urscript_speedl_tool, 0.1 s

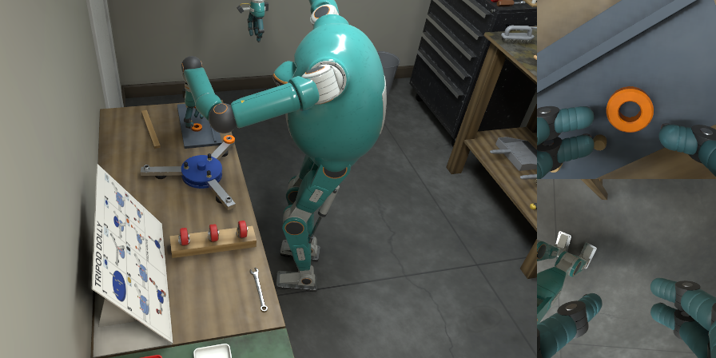R -2 977 2021, 0 100 0, -35 0 94, 40, tips 0 -29 145, 12 28 146, -12 28 146. L -220 1147 1621, 1 100 0, -33 0 -94, 47, tips 0 33 129, 12 -31 131, -12 -31 130. Base. Camera 1187, 3 66 75, 100 -5 0

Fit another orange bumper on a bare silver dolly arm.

speedl(in_tool([0.000, 0.000, 0.000, 0.00, 0.00, 0.00]), a=5) # right
rq_move(175) # right
set_thumb([0.000, 0.000, 0.000]) # right
set_index([0.000, 0.000, 0.000]) # right
set_middle([0.000, 0.000, 0.000]) # right
speedl(in_tool([0.022, 0.017, 0.009, 0.00, 0.00, 0.00]), a=5) # left
rq_move(160) # left
set_thumb([0.000, 0.000, 0.000]) # left
set_index([0.000, 0.000, 0.000]) # left
set_middle([0.000, 0.000, 0.000]) # left
set_base([0.000, 0.000, 0.00])
